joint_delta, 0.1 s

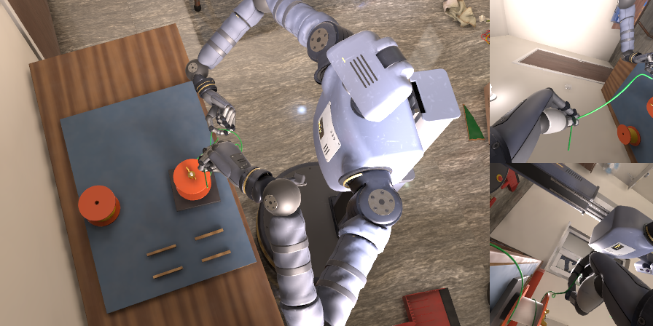R joints 40 62 -71 96 -23 73 -13, 389 -145 923, 31 94 -16, -94 33 8, 0, tips 17 41 106, 20 50 108, 6 45 63, -10 43 56, -22 42 51. L joints 95 55 -49 130 85 -65 -3, 438 95 1297, 67 -14 -73, -16 93 -33, 0, tips 16 -44 125, 24 -51 126, 7 -48 126, -10 -43 56, -22 -42 51. Torso joints 714. Base. Camera 429 506 2355, -7 -36 -93, -99 15 1

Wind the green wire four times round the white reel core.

R523474515422513512529501t503519487i504482486m500500501r500500500l500500500 L496473484477472502504500t502475490i496514495m498512493r500500500l501501500 B500500500
